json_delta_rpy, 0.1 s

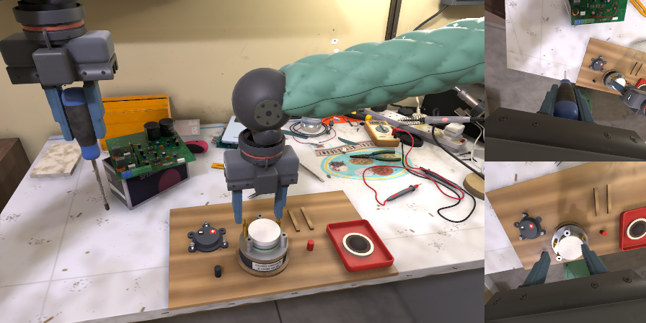R 685 -179 872, 0 0 -100, -36 -93 0, 60. L 784 44 1052, 0 1 -100, -36 -93 -1, 29. Camera 342 64 1261, 71 -43 -56, -52 -86 1

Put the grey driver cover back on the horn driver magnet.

{"right": {"position": {"x": 15.4, "y": 13.1, "z": -0.2}}, "left": {"position": {"x": 0.0, "y": -0.2, "z": 0.0}, "grip": 0.00}}
